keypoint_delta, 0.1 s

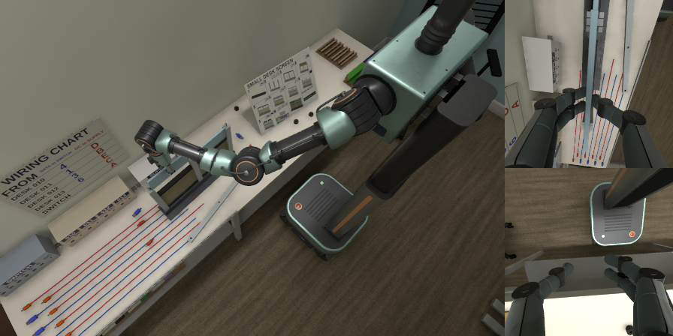R 579 1187 832, 1 100 -7, -73 -4 -68, 45, tips 0 -31 145, 12 30 146, -12 30 146. L -324 964 466, -6 100 1, 73 5 -68, 2, tips 0 10 145, 12 -9 147, -12 -9 146. Base. Camera 1271, 0 90 44, 100 0 0

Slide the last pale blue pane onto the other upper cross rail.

R500500500503500503497500497t500500500i500500500m500500500 L498508497500500507506500501t500483492i500516492m500516492
